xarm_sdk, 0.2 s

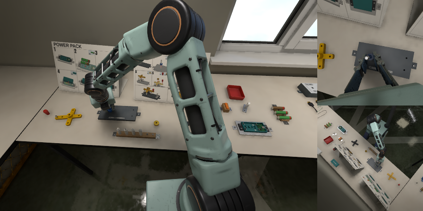R 488 375 849, 37 13 -92, 32 -95 -1, 21. Base. Camera -2 130 1427, 65 -4 -76, -6 -100 0
arm.set_servo_cartesian([487.8, 374.6, 849.1, -179.4, -23.1, 18.5])
arm.set_gripper_position(132)
base.move(0.0, 0.0, 0.0)

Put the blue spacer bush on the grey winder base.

arm.set_servo_cartesian([487.9, 374.4, 838.5, -179.4, -23.2, 18.5])
arm.set_gripper_position(0)
base.move(-0.1, 0.0, 0.0)
